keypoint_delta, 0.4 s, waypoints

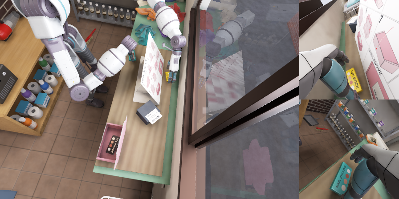R -30 1070 931, 24 97 5, -17 -1 99, 119, tips 21 -17 150, 30 133 152, 5 134 152. L 265 1070 743, -6 100 -1, -9 0 100, 109, tips 21 7 153, 29 -123 155, 6 -123 154. Base. Camera 1949, 10 90 43, 99 -11 0

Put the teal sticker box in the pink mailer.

R499526499500500500500501501t500500500i500500499m500500500 L499528501502499495501499504i500500500m500500500
